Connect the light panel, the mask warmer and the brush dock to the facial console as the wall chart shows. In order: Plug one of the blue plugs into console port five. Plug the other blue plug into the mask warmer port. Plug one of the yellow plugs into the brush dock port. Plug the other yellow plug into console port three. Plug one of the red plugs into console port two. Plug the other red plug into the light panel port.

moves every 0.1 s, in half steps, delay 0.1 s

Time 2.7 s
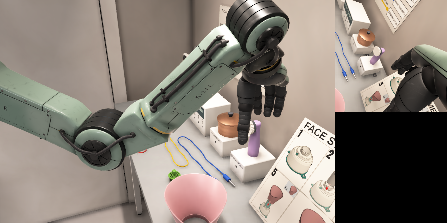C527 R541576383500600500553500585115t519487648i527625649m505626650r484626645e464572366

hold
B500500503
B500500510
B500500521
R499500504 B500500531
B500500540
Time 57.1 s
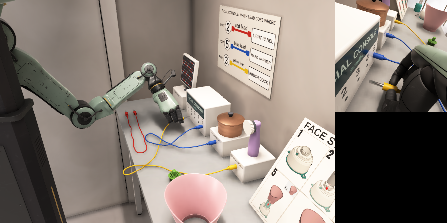C527 R506650521537593508523500403001t522541628i525567630m508554576r487551568e404626503

hold
R500500500500500500500t503518491i503484491r500501499
R500500500t502514494i502488494m500501499
Rt502509496i501492496r500501498
R509498504500500502500r500500499
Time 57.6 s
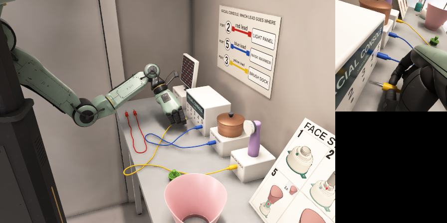C527 R508652522536593508523500403001t522541628i525567631m508554575r486552567e406625504

R520498506
R522498505r500500501
R517500504
R509500504
hold
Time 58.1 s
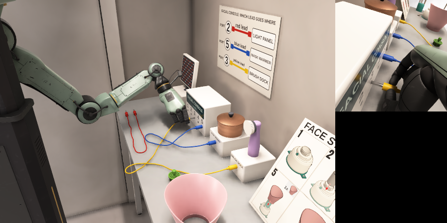C527 R513651523536593508523500403002t522540628i524568631m508555575r486552567e410622505

hold
hold
R506500501
R511500504
R513498503
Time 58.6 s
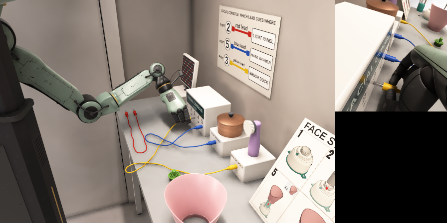C527 R514652523536593508523500403002t522541628i524568631m508555575r486552567e411621506

R515498505t502511495i502490494m500499501r500499500
R518498506t503513494i503488493
R516500507t503515493i503486492
R516498507t504516492i503485491
R520498508500498500500t505518491i501483490
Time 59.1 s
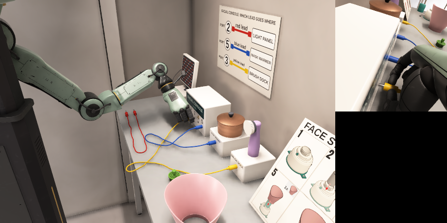C527 R516651524536593508522500403000t520541628i526567631m508554576r486552567e413619507

R522500507t506519490i503482489
R524500507
R522500507
R520500506
Rt505518491
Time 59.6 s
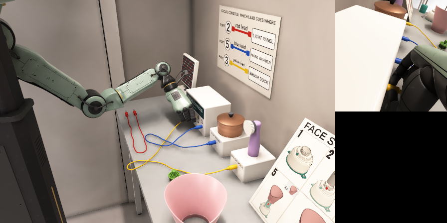C527 R519651525535593508523500403000t519541628i524568631m508554576r486552567e415617508

hold
hold
R507500503
R498500500
R496500499
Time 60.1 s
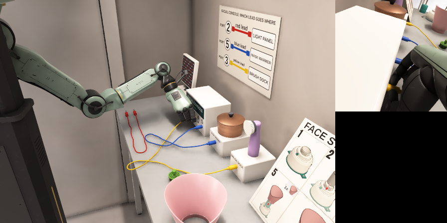C527 R519651525536593508523500403000t519541628i524567631m508554576r486552567e415618507

R495500497
hold
R496500499
hold
hold
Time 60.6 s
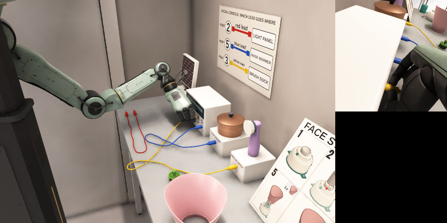C527 R519651525535593508523500403000t520541628i525567631m508554576r486552567e415618507

R498500500t503514493i503486492
Rt501505498i501495498
R500500500t500499500i500500501
Ri500501500
Rt501499500
R498498500i500501499
R490482500500498500500t500497500i499503500
R478466501500492500500t501493500i499509499m500499504r500499504
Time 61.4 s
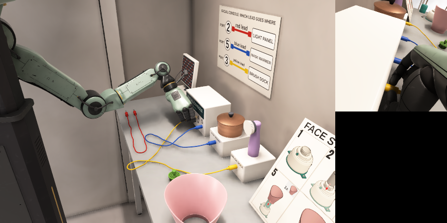C527 R519651525535593508523500403003t520539628i524569631m508554576r486552567e415618507

R459468509500478500500t501493501i499510499m500499507r500498506
R444476517500464500500t501497500i499506499m500500507r500499506
R432482524500454500500t501501500i500502500m499500507r500499507
R425488530502446501500m499500507r500499506
R419492533502442501500r500499505
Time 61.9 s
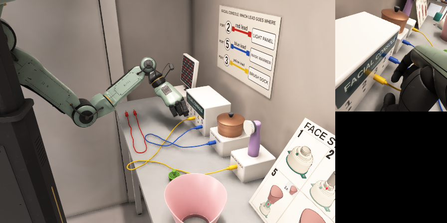C527 R506644529532593517547500412014t522533629i523579630m508553584r487550575e403627503

R412496535502436500500
R403500541502428500500
R399500544500426502500
R399500544500426502500
R405502542502428500500
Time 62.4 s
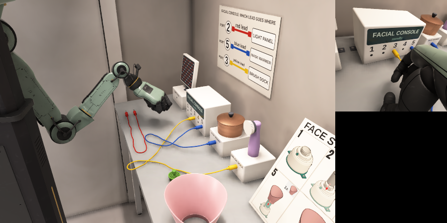C527 R480642540515593533590501457013t522534629i523579630m508553589r487549580e382637491

R413504541504434499500
R422508536502442501500
R433512530502450501500
R454524521502464501500
R472532513502480501500
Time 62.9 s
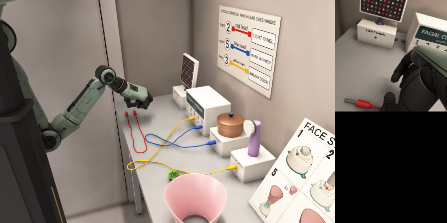C527 R456644551495593536599500515013t522534629i523579630m508553589r487549580e370641483

R487522507502490501500
hold
hold
hold
R497510513
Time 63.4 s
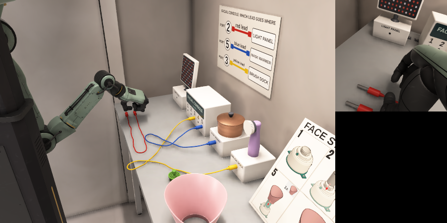C527 R452648553491593536597500525013t522534629i523579630m508553589r487549580e367641481

R492522527
R491528531
R494530528
R501530520
R509532510
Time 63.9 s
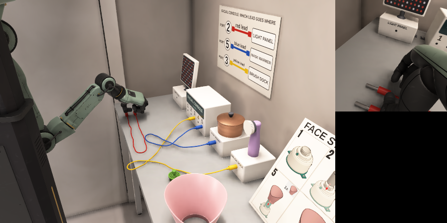C527 R451654559490593536597500525013t522534629i523579630m508553589r487549580e366641481

R514526507
R515516505
R509516502
hold
hold
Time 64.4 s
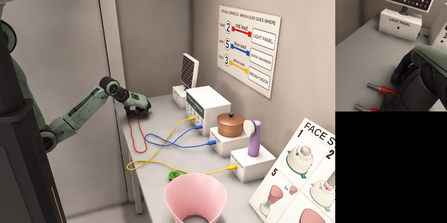C527 R454658561490593536597501525013t523534628i523579630m508553589r487549580e368641482

R494514501
Rt499501501i500499500
Rt499504501i500495500
hold
Rt499504500i500495500
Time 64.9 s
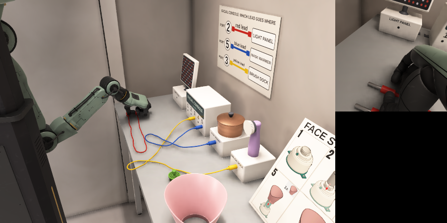C527 R454658561489593536597502525009t523536629i523576631m508553589r487549580e368641482

Ri501495500
R498514500t499501500i501495500
Rt499501500i501495500
Rt498501501i500495500
Rt499499500i500499499
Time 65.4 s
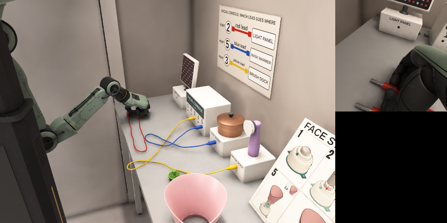C527 R454659561490593536597501525001t524541628i525570631m508553589r487549580e368641482

Rt499502498i500496497m500500498r500500498
Rt499506497i501493496m500500496r500500496
Rt500506497i502492496
Rt500508497i502491496m500500496r500500497
R496504499m500500496r500500497
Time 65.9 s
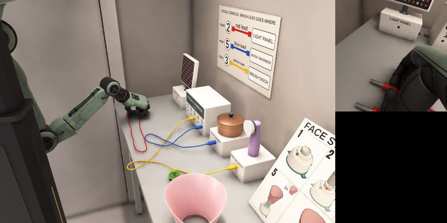C527 R454659561490593536597501525001t524541628i524569631m508553586r487549576e368641482

R496496499r500500497
R498488500m501500496r500501497
R500480500t500507497i501492496r500501497
R500474500t500505498i500495498m500500496r500501497
R500476500t500504498i500496498r500501497
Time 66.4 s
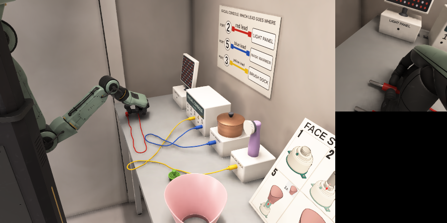C527 R454656561490593536597500525001t523541628i525569631m508553580r487550571e368641482

R500486500m500501498
R500494500r500501499
hold
hold
R509480494499510496500
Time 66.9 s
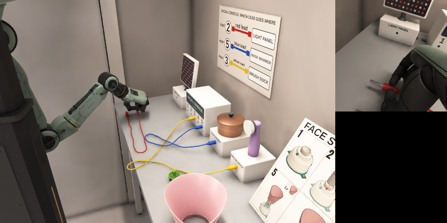C527 R453653561491593536597500525001t523541629i524569631m508554577r487551568e369641483

R519464485497522495500t500506497i501494497m500500501
R530470477494532493500t501510495i502491495
R540484468491542490500t501512494i502489494m500500499
R545492463491550488500t501514493i502487492
R547492464491552486500t501516492i503485491r500501499
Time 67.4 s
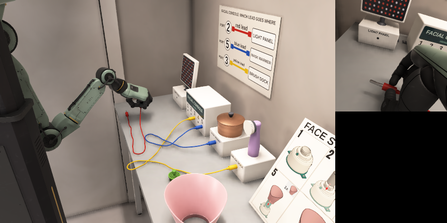C527 R462647554507594532600494496001t523541628i524569631m508554577r487551568e371640486

R547494464491552486500t502518491i504483490
R547498463491554486500t502520489i504482488
R547500464489554486500
R547498464488552484500
R548500466490552484500t502519489
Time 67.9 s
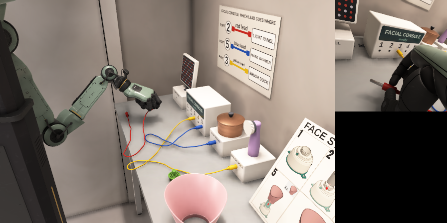C527 R476645543532594514584479449001t523541629i524569631m508554576r487552567e377638494

R550502466490552484500
R552502467488552484500
R552504469490550484500
R549506474491546486500
R548508479491540490500
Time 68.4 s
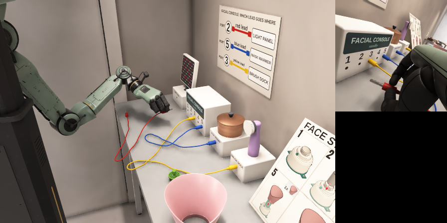C527 R489646534546588490550465421001t523541629i524569631m508554576r487552567e387633504

R551512488494530493500
R551516498497520495500
R544518502499510496500
R530516505500504500500
R515508503
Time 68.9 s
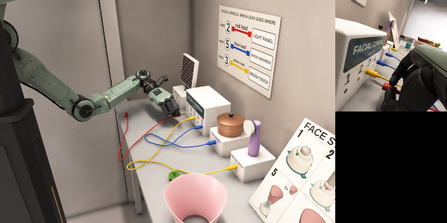C527 R504650531547584473526458413001t523541629i524569631m508554576r487552567e402622514

R504500501
Rt502518490i504483490
Rt501514493i502487493m500501499r500500499
Rt501509495i502491495m500501498
R509500504499498502500m500500499
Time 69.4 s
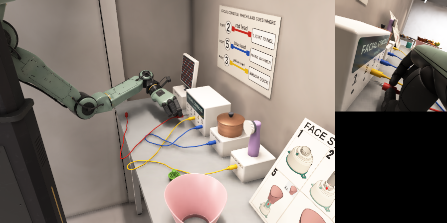C527 R505650531546584473526458413001t523541629i524569631m508554575r487552567e403622515

R518500508497498507500
R521498510m500500501
R518498508
R511500504
hold
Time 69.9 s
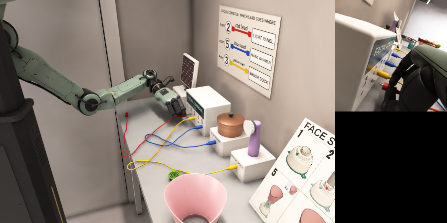C527 R510650533544585472528458414001t523541629i525569631m508555575r487552566e407618517

hold
hold
R504500501
R511500504
R513500505
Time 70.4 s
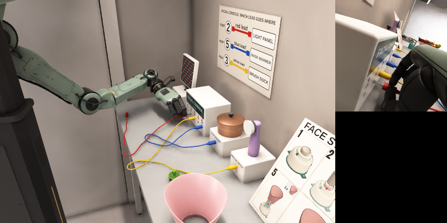C527 R510651533544585472528458414001t523541629i525569631m508555575r487552566e408617518

R515498505t501510495r500500501
R516498507t502512494i502488494
R516500507t502514493i502487493
R516498507t503516492i503485491
R518498506t504517491i504483490
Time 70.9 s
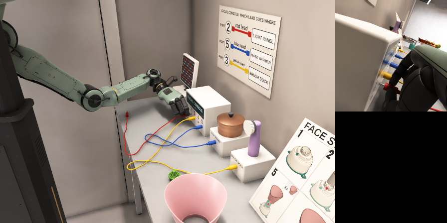C527 R513651534544585472528458414001t521542628i524569631m508555575r487552567e411615519

R520498508t505519489i504481488
R523498509
R525498509
R523496509
R516496507
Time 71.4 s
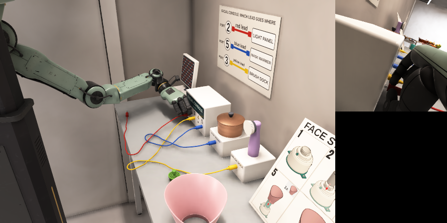C527 R516651535544585472528458414000t520542628i524569631m508555575r487552567e413612521

hold
hold
R504496501
R500496500
R496498501
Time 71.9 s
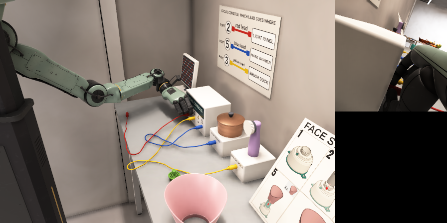C527 R517651535544585472528458414000t521542628i525569631m508555575r487552567e413612521

R496498499
hold
R496496501
hold
Rt505519490i503482489
Rt504515493i502486492
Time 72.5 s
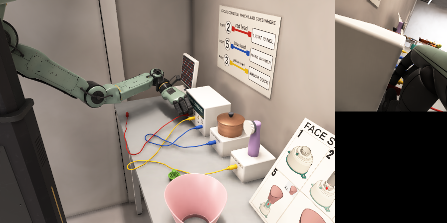C527 R517651535544585472528458414000t522542628i525568631m508555575r487552567e413612521

R499498502t501505498i500495498
R500498502t500500499i501500500
Rt500499500i501501500
R502500500
Rt500499500i500501499
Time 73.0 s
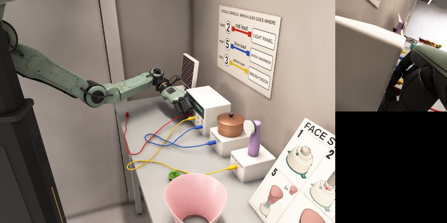C527 R517650535544585473528458414002t522541629i525570632m508555575r487552567e413612521

R500500500t500496499i499503499
R493500497t500492500i498509499m500499504r500498503
R485500495t500492500i498511499m500499507r500497507
R480500492t500496501i499506500m500500507r500497508
R480498492t500500501i500501500m500500507r500499507
R480500494t500501500m500499506r500500505
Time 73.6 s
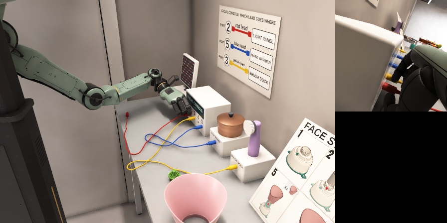C527 R514650534544585473528458414015t522533628i523580630m508554582r487549574e411615519

R485500495i500499500m500499505
R491500496i500499500r500500502
R496500499m500500502
hold
hold
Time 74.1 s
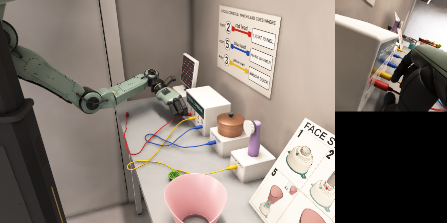C527 R511650533544585473528458414013t522534628i523579631m508553589r487549579e408618518

R509502502500500498500
R517504504501500496500
R519504504501500496500
R515504503501500496500
hold
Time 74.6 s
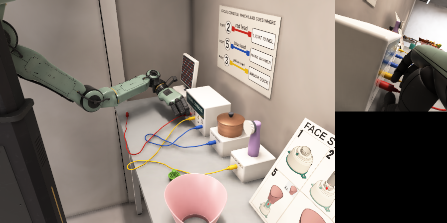C527 R514651534546584473527457414013t522534628i523579631m508553590r487549580e410615519

R502500500
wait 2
Rt500501500i500498500
Rt500504500i500495500
hold
Rt500504500i500495500
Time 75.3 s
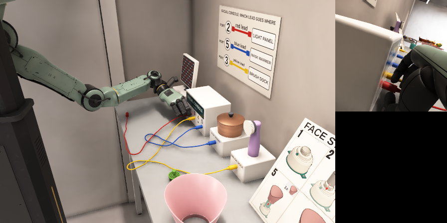C527 R515652534547584473526457413011t522535628i523577631m508553590r487549580e410615519

Ri500495500
Ri500495500
Rt500502500i501495500
Rt501501499i501497498
Rt501508495i502491494m500500497r500500497
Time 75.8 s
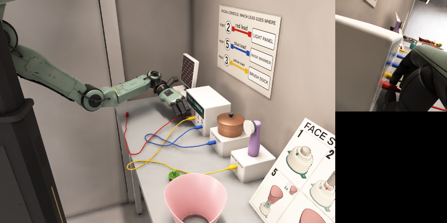C527 R515652534547584473526457413003t522539629i524570631m508553590r487549580e410615519

Rt502515492i503485490m500499496r500500496
Rt502517491i503484490
R503498503t502518492i503483491m500500496r500500497
R507498504m500500496r500500497
R512498506i502482490m500500496r500500497
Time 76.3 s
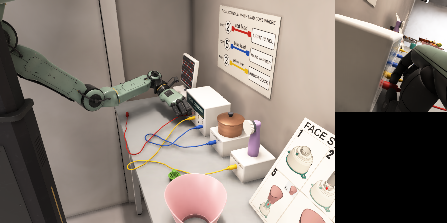C527 R515652534547584473526457413000t522542627i526569630m508552583r487549574e411615519

R516500507m500500496r500501497
R518500508
R520500508m500500496r500501497
hold
Rm500501498r500501497
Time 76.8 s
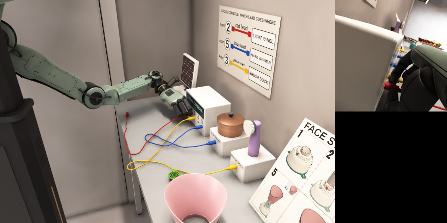C527 R516652534547584473526457413000t519542627i526569630m508552577r487550570e412613520

R516500507
Rm500502499r500501498
hold
R507500504
R500500502
R498500500
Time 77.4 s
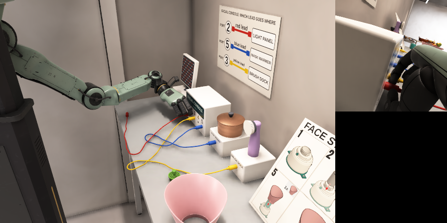C527 R516652534548584473526457413000t519542627i526569630m508554576r487551567e412614520

R498500500
R498500500
R499500502
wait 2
Rt502509496i500490495
R503500503t500500499i500499500
Rt500499500i501500500
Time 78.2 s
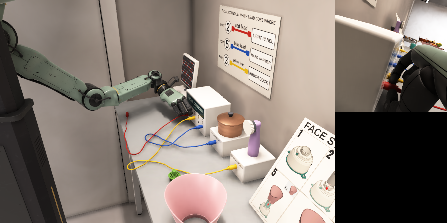C527 R516651534547584473526457413001t520541628i526569631m508554576r487551567e411614520

R500502502500498500500i501500500
R500502500t501500500i500500499
R500498500t501499500i500501499
R489486505500498502500t500495501i499505499m500500501r500500501
R476472512500494502500t501491502i498509500m500499506r500498506
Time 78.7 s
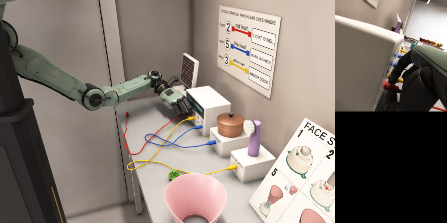C527 R515651535547584474527458414005t521539628i527571631m508554576r487551567e410615519

R462472513503486503500t501494501i497507500m500500507
R453480511503480505500t501499500i498503500m500500507r500499506
R450486507504478507500m499500506r500499507
R446488508506474509500t501501500m499499505
R441492510507470511500m500499504
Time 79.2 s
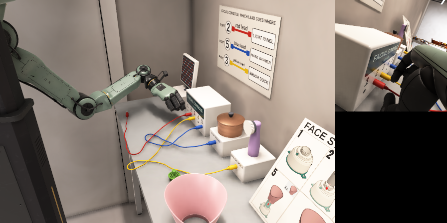C527 R504645539546587485544463418014t522534629i524579631m508553586r487549577e397626511

R436494509507468511500i499500500r500500502
R434494509507466511500r500500501
R428494508507460511500m500500501
R422496510509456512500
R416498509512454516500
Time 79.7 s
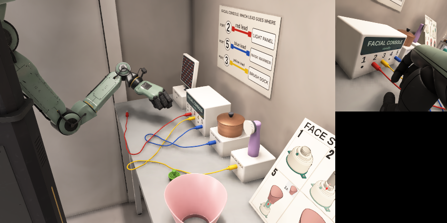C527 R487643542540592503570472434013t522534629i523579631m508553589r487548580e384635501

R406498509512448518500
R398498513512442518500
R398500513512442516500
R404504512510444516500
R414508512510450516500
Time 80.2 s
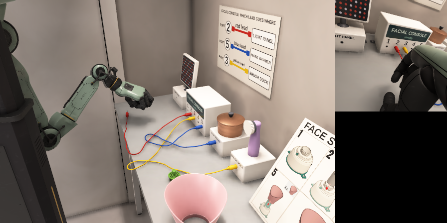C527 R456643547515594530598491481013t522534629i523579631m508553590r487548580e365641481

R430512510509460514500
R452524507507474511500
R474532504504486507500
R490522502503492503500
R498508500
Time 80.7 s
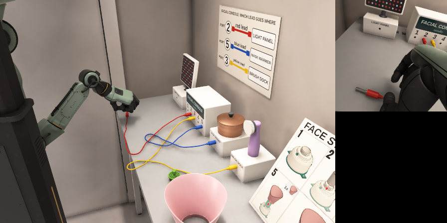C527 R441648549497593537600500509013t522534629i523579631m508553590r487548580e357642474

hold
hold
R499510515
R498520527500498500500
R499524529
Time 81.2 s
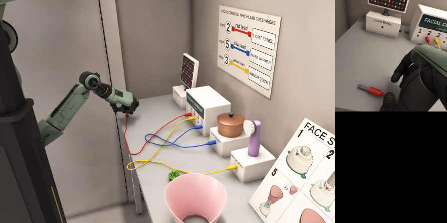C527 R441650551496593537600500510013t522534629i523579631m508553590r487548580e357642474

R500526527500498500500
R498530519500496500500
R498532511
R499530504
R500522500
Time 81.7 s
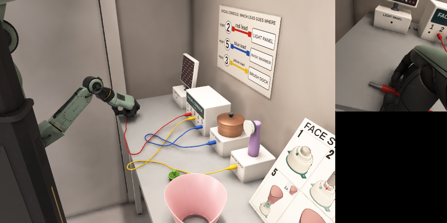C527 R441658557495593537599501512013t522534629i523579631m508553590r487548580e357642474

hold
R500502500
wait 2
Rt500503500i501497500
Rt500505500i501495500
hold
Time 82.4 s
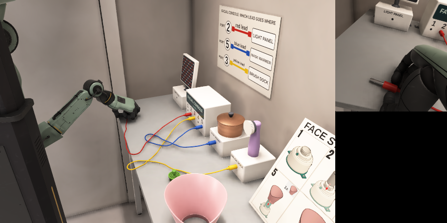C527 R441660557495593537599500512012t523534629i523578630m508553590r487548580e356642473

Ri500495500
Ri500495500
Rt499501500i500495500
Rt499502500i500495500
Rt499499499i500499499
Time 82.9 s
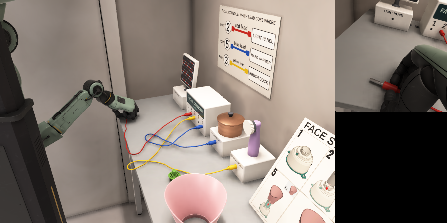C527 R441660557495593537599500512003t523539629i524570631m508553590r487548580e356642473

Rt500502498i501497497m500500498r500500498
Rt501506497i502494496m500499496r500500496
R500496500t501505498i501496498
R500488500t501503500i500497500m500500496r500500496
R500482500m500500496r500500497
